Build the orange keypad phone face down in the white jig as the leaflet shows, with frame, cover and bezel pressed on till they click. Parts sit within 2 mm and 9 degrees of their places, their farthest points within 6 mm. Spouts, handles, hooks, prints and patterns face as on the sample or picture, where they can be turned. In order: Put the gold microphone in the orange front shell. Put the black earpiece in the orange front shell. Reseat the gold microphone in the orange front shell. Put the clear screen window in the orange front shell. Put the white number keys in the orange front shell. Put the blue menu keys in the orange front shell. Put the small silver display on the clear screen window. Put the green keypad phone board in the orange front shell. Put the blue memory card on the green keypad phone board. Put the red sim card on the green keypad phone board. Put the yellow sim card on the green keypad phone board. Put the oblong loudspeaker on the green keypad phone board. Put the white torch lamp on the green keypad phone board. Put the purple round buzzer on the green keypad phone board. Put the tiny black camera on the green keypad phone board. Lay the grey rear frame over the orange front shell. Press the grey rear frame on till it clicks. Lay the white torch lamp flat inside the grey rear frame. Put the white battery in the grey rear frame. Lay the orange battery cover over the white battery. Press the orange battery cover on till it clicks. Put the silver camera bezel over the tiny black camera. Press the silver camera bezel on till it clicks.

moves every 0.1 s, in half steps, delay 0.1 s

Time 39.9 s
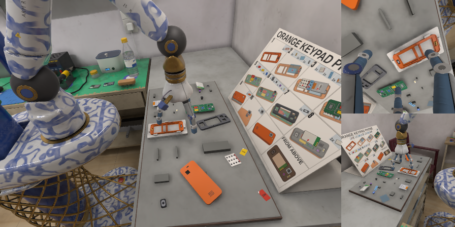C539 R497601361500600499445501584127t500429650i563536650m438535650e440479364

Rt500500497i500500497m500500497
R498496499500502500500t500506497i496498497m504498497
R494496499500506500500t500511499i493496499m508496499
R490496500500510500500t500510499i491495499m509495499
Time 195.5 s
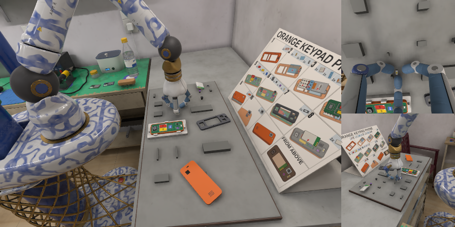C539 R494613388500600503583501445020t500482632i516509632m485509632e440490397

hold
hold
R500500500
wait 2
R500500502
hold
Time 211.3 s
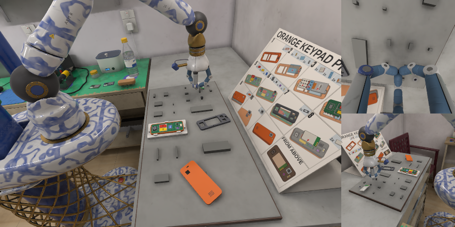C539 R518603409501600499533501594004t500490633i509505633m491505632e451496394

R460498417500544500500
R458500409500546500500
R456502408500546502500
R456506410500548502500e483480479
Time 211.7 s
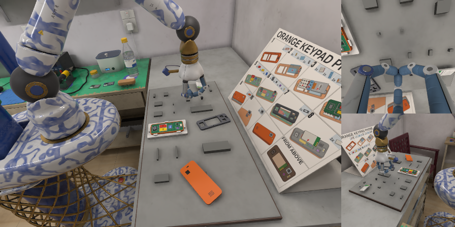C539 R508603389501600499565500576004t500490633i509505633m491505632e444487385

R458512409499548502500
R462514414498544500500
R465516422498540500500
R469516435500534500500
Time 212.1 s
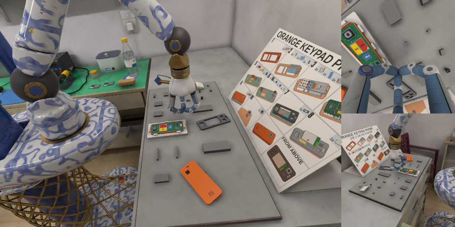C539 R499605369501600499587500549004t500490633i509505633m491505632e442484381

R476516448500526502500
R483512463499520502500
R490510476498512500500
R493506489500506500500
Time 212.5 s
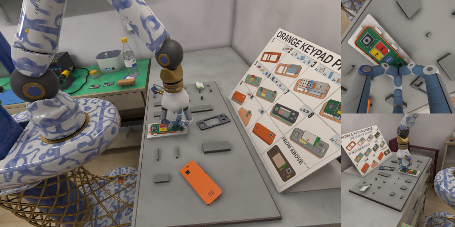C539 R494608359500600499595501532004t500490633i509505633m491505632e444484378

R497502497
hold
R502500500
hold
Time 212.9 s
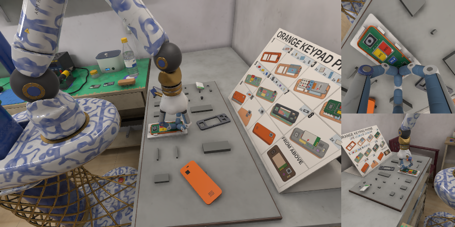C539 R493609358500600499595501530004t500490633i509505633m491505632e444484377

hold
R500502498
hold
R500502498498500500500
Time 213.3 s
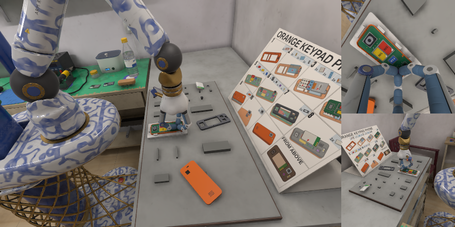C539 R493610358500600499595501530004t500490633i509505633m491505632e444484377

R500502500
hold
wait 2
Rt500501500i499500500m502499499
Rt500501500i499500500m501500500
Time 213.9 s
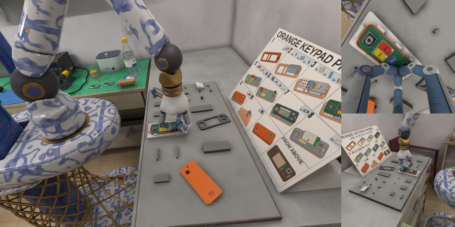C539 R493610358500600498595501531004t500490633i509505633m491505632e444484378

Rt500499500i501500500m499501500
Rt500498500i502501500m498501500
Rt500497500i503501500m497501500
Rt500496500m497501500
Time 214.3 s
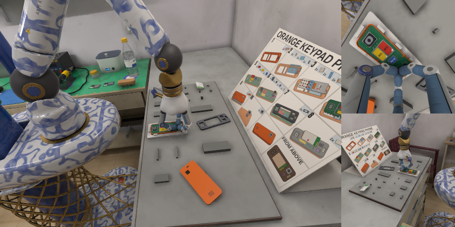C539 R493610358500600498595501531007t500489633i510506633m490506632e444484378

Rm498501500
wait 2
R500498500
hold
R500496500
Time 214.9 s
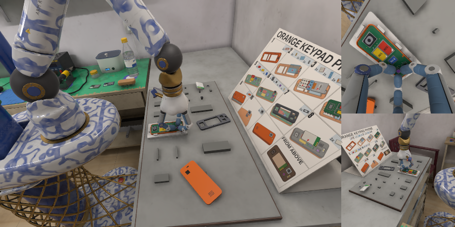C539 R493610358500600498595501531012t500486633i512507633m488507633e444484378

R500494500
R500492500
R500492500
R500494500
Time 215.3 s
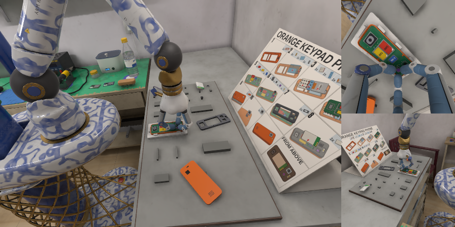C539 R493609358500600498595501530012t500486633i512507633m488507633e443484378

hold
hold
hold
R503498505500498500500i501501500m499501500
R507494513500494500500
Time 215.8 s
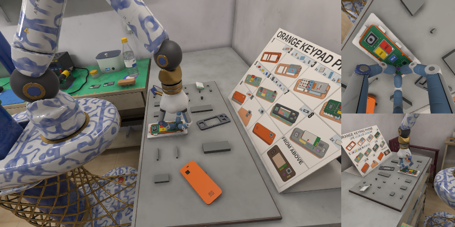C539 R494608358500600498595501531012t500486633i512507633m488507633e443483378

R514492524500488500500
R520490534500482500500
R530486550500474500500
R537484563500468500500
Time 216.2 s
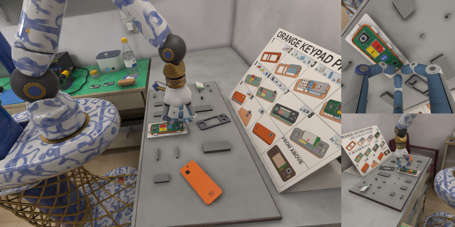C539 R498605366500600498590501544014t500486633i513508633m487508633e443484380

R544488576502462500500
R550496581502460500500
R553506586500458500500
R551514587500458500500
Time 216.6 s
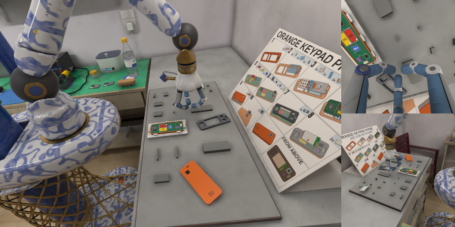C539 R509605384499600498573502569014t500486633i513508633m487508633e447489386

R547518577501462498500
R542518566501466498500e525538527
R533516552502472500500e522534524
R524514542502480500500
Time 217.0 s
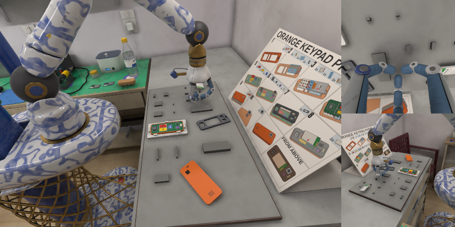C539 R519609399500600498552502585014t500486633i513508633m487508633e453497392

R517510527501486498500
R510508516501492498500
R506504507
hold
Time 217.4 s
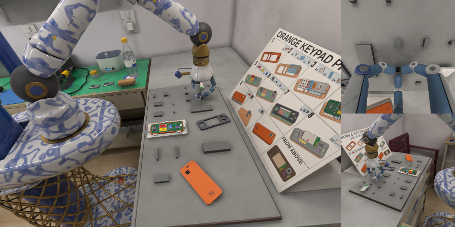C539 R521611403500600498546501589014t500486633i513508633m487508633e455500394

R500500500500500500500
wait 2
R500500498500498500500
R500502498500496500500
R500504498
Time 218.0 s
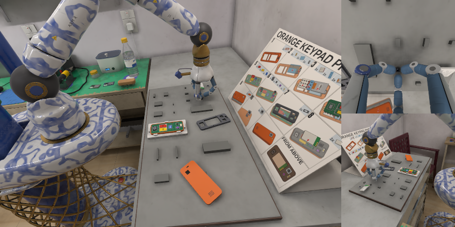C539 R521611403500600498545501589014t500486633i513508633m487508633e455500393

R500506500
R500504500
R500502500
hold
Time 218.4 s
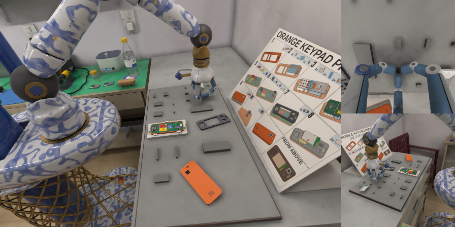C539 R521612403500600498544501590014t500486633i513508633m487508633e456501393

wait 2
Rt500505500i495497500m504497500
hold
Rt500505500m504497500
Rt500500499i499499499m501500500
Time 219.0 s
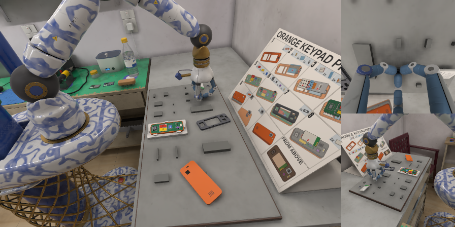C539 R521612403500600498544501590007t500489633i510506634m490506633e456501393

Rt500502498i496498496m503498497
Rm504498496
Rm504498497
R500498500i497498498
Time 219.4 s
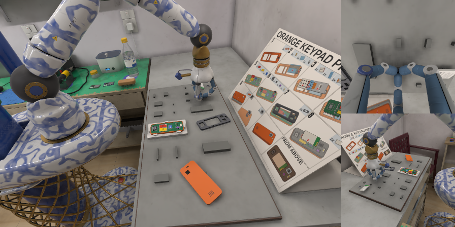C539 R521612403500600498544501590006t500489633i509506632m490506632e456501393

R500494500
R500490500
R500486498
R500482498
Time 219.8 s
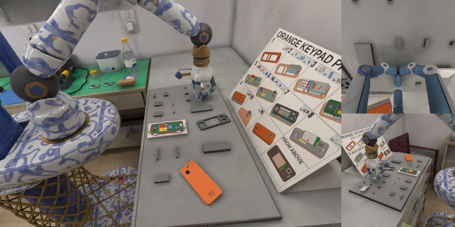C539 R521610403500600498544501590006t500489633i509505632m490506632e455500393

R497476495
R494474491
R485476481
R476480469
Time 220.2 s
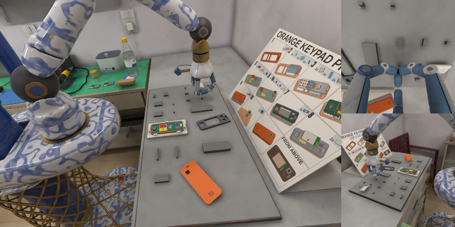C539 R520606401500600498544501590006t500489633i509505632m490506632e452496391

R466486452
R456494436
R447500422
R439508414
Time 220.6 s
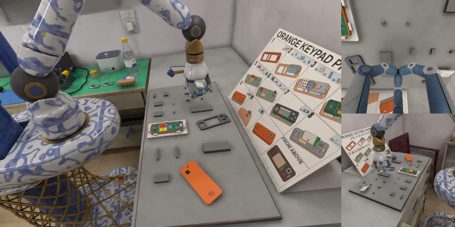C539 R512603390501600499544501590006t500489633i509505632m490506632e447488384

R438514410500502502500
R444516419
R453516431
R463516445
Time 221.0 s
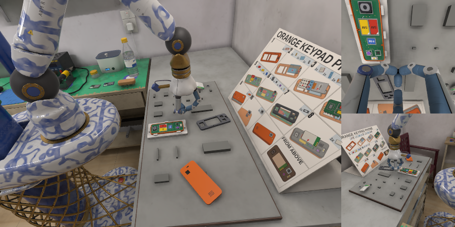C539 R499606371500600500545500589006t500489633i509505632m490506632e443483375

R474512461
R482510475
R491506488498500500500
hold
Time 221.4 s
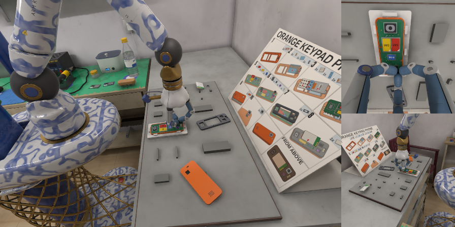C539 R493609364500600499545501589006t500489633i509505632m490506632e443482372

R500500500
hold
Rt500503498i498498499m503497498
R500502500
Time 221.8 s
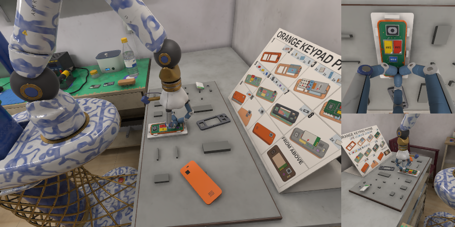C539 R493609363500600499545501589006t500489633i509505633m490506632e443482373

R500502498500502500500
R498504499
hold
R500502500
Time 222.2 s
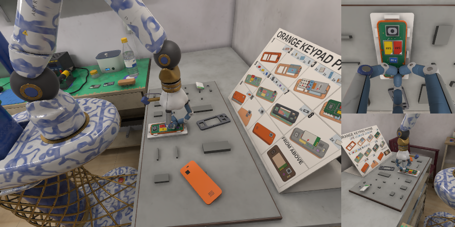C539 R493609363500600499546501589006t500490632i510505633m490505632e443482373

hold
hold
hold
hold
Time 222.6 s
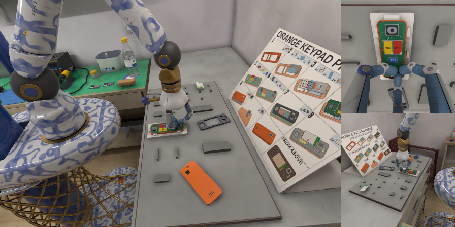C539 R493610363500600499546501589006t500490632i510505633m490505632e443482373

hold
hold
hold
hold
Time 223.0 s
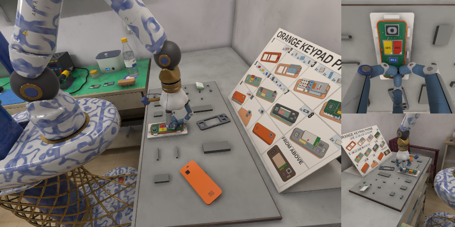C539 R493610363500600499546501589006t500490632i510505633m490505632e443482373

hold
hold
Ri496499498m504499497
hold
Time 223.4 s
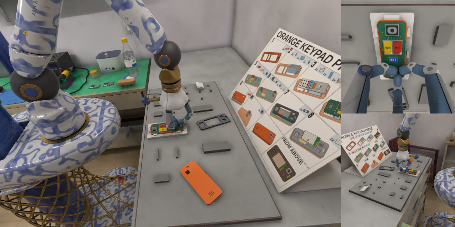C539 R493610363500600499546501589006t500490632i510505633m490505632e443482373

hold
hold
Ri497498498m503499498
Rt500501499i499499499m501499499
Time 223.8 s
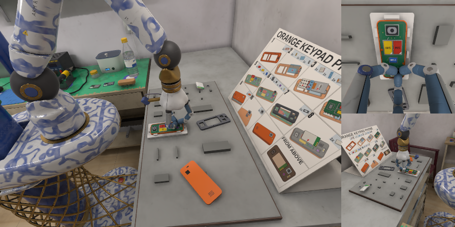C539 R493610363500600499546501589006t500490632i510506633m490506632e443482373

Rt500499500i501500500m499500500
hold
Rt500498500i502501500m498501500
Rt500496500i503502499m497502500
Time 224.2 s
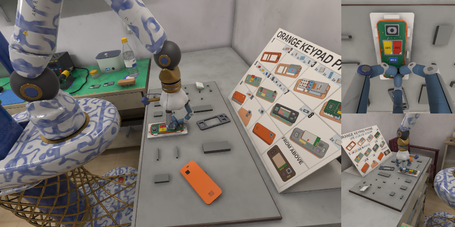C539 R493610363500600499546501589008t500489632i511506633m489506632e443482373

hold
hold
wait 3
R500498500
R500494500
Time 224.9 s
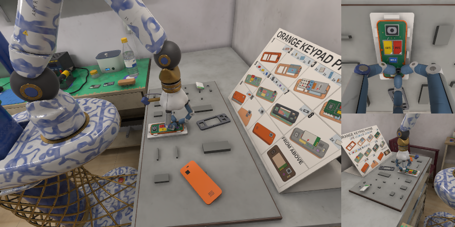C539 R493610363500600499546501589014t500485632i513508632m487507632e443482373

R500492500
R500492500
R500494500
R500496500
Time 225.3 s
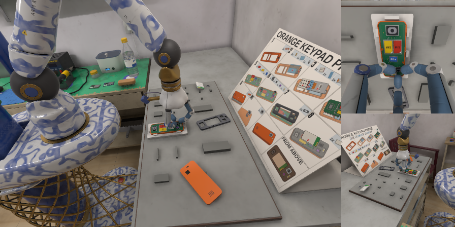C539 R493608363500600499546501589014t500485632i513508632m487507632e442482372

hold
R500498500
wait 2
R500494500
R500488500
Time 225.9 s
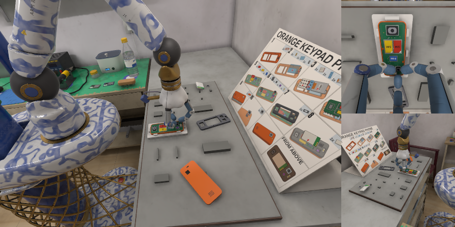C539 R493608363500600499546501589014t500485632i513508632m487507632e442481372

R500476500
R500468498e479488505
R500472498
R500484500
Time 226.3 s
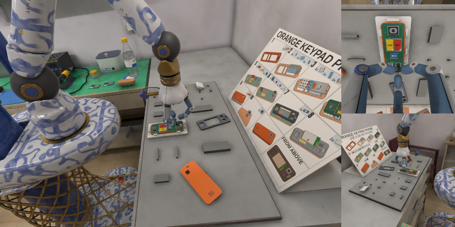C539 R493602363500600499546501589014t500485632i513508632m487507632e438479373

R500492500
hold
hold
hold
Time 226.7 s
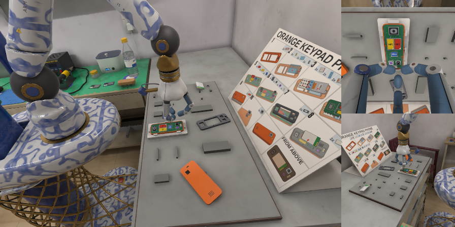C539 R493601363500600499546501589014t500485632i513508633m487507632e437479373

Rt500497503i502501503m498501503
Rt500483512i514508512m486508512
Rt500462516i535520517m465521517
Rt500447512i546526512m454527512
R500500500t500454503i541524503m459524503
Rt500469497i528516497m472516497
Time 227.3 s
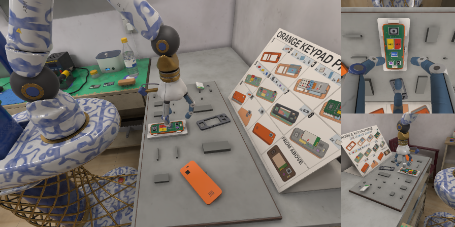C539 R493601363500600499546501589103t500440650i551529650m449530650e437479373

hold
hold
hold
Rt500501500i501501499
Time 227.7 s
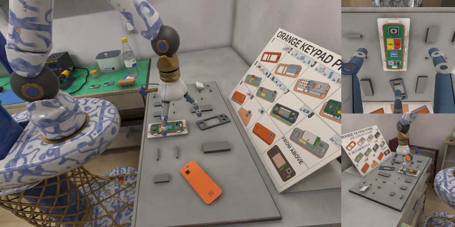C539 R493601363500600499546501589142t500418646i571541647m429541647e437479373

Rt500505502i496498502m504498502
Ri496498502
Rt500505502
Rt500505502i496498502m504498502
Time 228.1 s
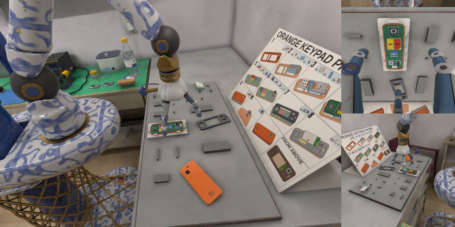C539 R493601363500600499546501589140t500423648i568539648m432539648e437479373

Rt500505501i496498501m504498501
Rt500505501i496498501m504498501
Rt500505501i496498501m504498501
Rt500505501i496498501m504498501
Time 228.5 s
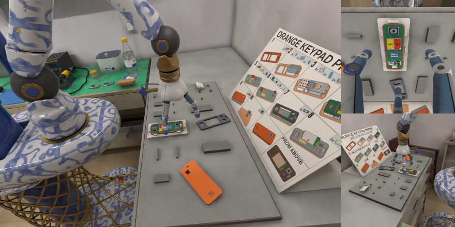C539 R493601363500600499546501589129t500429650i563537650m437537650e437479373

Rt500505501i496498501m504498501
Rt500505501i496498501m504497501
Rt500505501i496498501m504497501
Rt500493496i508504496m492504496
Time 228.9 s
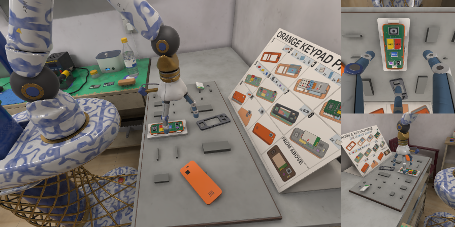C539 R493601363500600499546501589119t500435651i559535651m441534651e437479373

R506498501500496500500t500497496i504502496m496502496
R515496503500490500500t500504496i500500496m501500496
R530500505500480500500t500511498i495497498m506497498
R545508508500468500500t500511499i493496499m508495499
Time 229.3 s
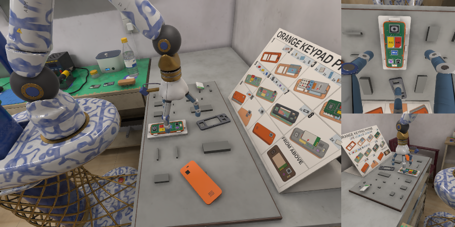C539 R495600363500600499541501591119t500436647i561535647m440535647e439480373

R562516510500456500500i491495500m509494500
R577520513500448498500i491494500m510494500
R581522514500446498500t500502500i490494500m510494500
R581520514502444500500t500503500i491494500m510494500
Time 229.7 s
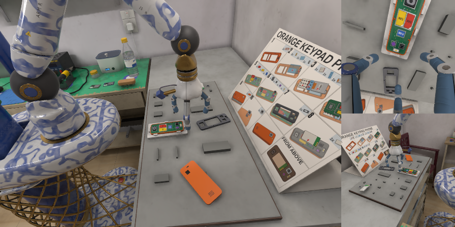C539 R510604366499600498508502600098t500444646i551529647m451528647e451488372

R568516511502452500500t500505500i490495500m510494500
R553514508500464498500t500507500i490494500m510494500
R534510506500476498500t500507500i490495500m504498500
R521508503501486498500t500509500i496497500m505498500
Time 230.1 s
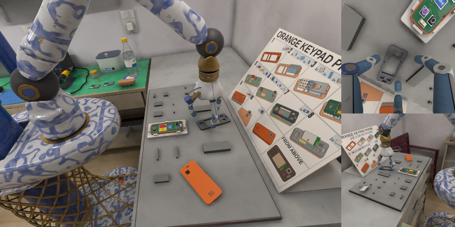C539 R523608368499600498475502597076t500451646i539523647m462521647e459496371

Rt500502500m502499499
R502500500t500510498i486492496m516491496
Rt500502500i498499500m502499500
Rt500502501i498499500m500500501
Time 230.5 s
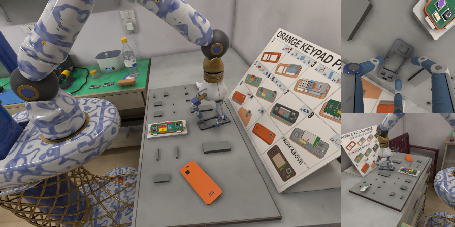C539 R525609368500600499471501596057t500459646i530517646m471517645e460496370

R500500500t500501501i505503501m494503502
hold
R502502500
R501504498
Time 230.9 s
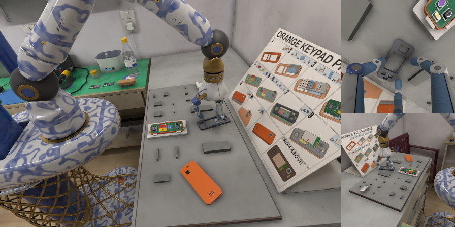C539 R525609368500600499471501596062t500461647i534519646m467519647e460496370

R500506498
R500504500
R500502500
hold
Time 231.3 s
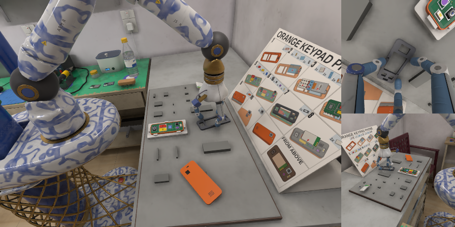C539 R525610368500600499471501596062t500461647i534519646m466519647e461497370

hold
R500500500t500503500i498499500m503499500
Rt500505500i496498500m505497500
Rt500505500
Rt500505500i496498500m504498500
Rt500501500i499499500m501499500
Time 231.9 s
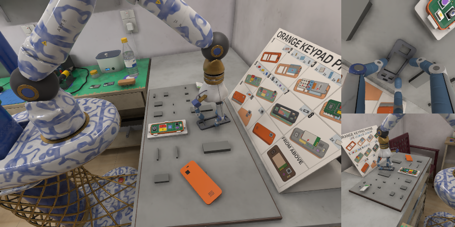C539 R525610368500600499471501596053t500466647i530518647m471517647e461497370

Rt500503499i496498499m505497498
hold
Ri497498499
hold
R500498500
R500496500
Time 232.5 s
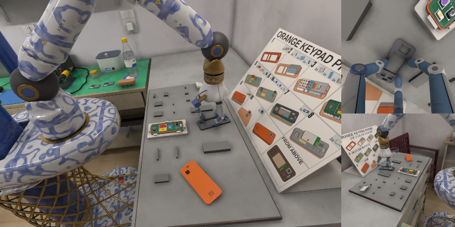C539 R525610368500600499471501596048t500467646i528517646m474516646e461497370

R500492500
R500488500
R498484500
R498478499
